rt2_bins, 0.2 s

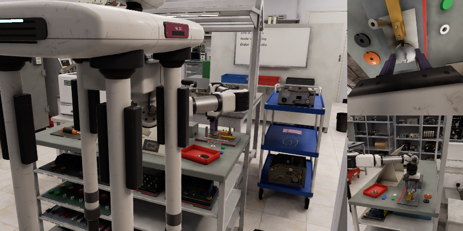R 810 -85 50, 0 0 -100, -100 2 0, 53. Base. Camera -632 -476 514, 89 38 -25, 40 -92 1

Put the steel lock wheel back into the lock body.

0 128 128 128 128 128 128 104 128 128 128
